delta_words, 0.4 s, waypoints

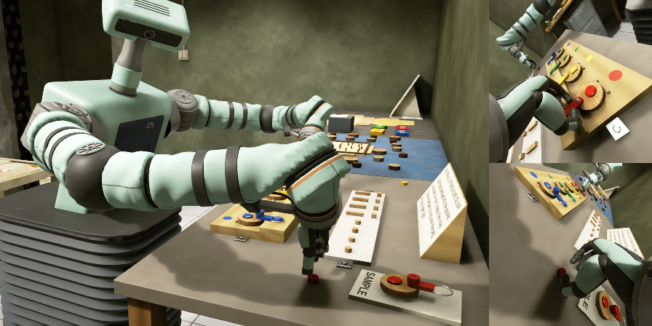R 104 295 569, 0 100 0, 38 0 92, 15, tips 14 20 91, 14 58 92, 5 36 62. L 139 292 992, -2 100 -3, 35 4 94, 5, tips 14 -26 90, 15 -50 92, 5 -37 57. Base. Camera 1118, 0 23 97, 100 -1 0

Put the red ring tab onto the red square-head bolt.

R right 0 open 1t500500500i500500500m500500500 L open 6t500504500i500494500m500500501 B500500500
